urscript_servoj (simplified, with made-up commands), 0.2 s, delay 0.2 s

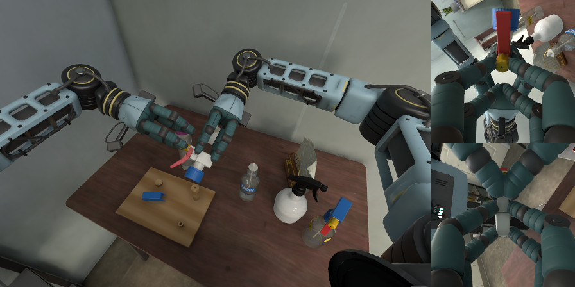R joints 81 53 -81 91 -31 92 -116, 392 -123 309, -56 70 -44, 59 -2 -80, 6, tips 18 -11 130, 19 11 130, -19 13 130, -19 -13 130. L joints 85 16 -85 66 -27 81 68, 429 -90 335, -60 -72 -36, 56 -5 -83, 9, tips 18 12 130, 19 -13 131, -19 -4 130, -19 5 130. Torso joints 707. Base. Head -23 47. Camera 128 -32 639, 63 -26 -73, -39 -92 0
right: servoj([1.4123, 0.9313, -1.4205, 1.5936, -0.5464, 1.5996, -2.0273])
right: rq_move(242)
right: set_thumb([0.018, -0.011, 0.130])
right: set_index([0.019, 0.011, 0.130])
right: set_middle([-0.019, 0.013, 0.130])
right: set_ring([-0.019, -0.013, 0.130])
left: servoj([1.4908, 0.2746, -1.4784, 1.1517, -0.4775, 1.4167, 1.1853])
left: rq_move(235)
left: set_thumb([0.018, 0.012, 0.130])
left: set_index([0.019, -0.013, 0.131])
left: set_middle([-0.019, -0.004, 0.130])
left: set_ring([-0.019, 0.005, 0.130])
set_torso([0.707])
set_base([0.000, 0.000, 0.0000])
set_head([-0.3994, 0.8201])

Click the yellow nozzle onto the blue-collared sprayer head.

right: servoj([1.4113, 0.9336, -1.4207, 1.5947, -0.5458, 1.6009, -2.0281])
right: rq_move(255)
right: set_thumb([0.017, 0.012, 0.117])
right: set_index([0.022, -0.027, 0.101])
right: set_middle([-0.017, -0.031, 0.089])
right: set_ring([-0.017, 0.031, 0.089])
left: servoj([1.4919, 0.2745, -1.4784, 1.1480, -0.4779, 1.4205, 1.1842])
left: rq_move(238)
left: set_thumb([0.018, 0.014, 0.130])
left: set_index([0.019, -0.016, 0.131])
left: set_middle([-0.019, -0.007, 0.130])
left: set_ring([-0.019, 0.007, 0.130])
set_base([0.000, 0.000, -0.0001])
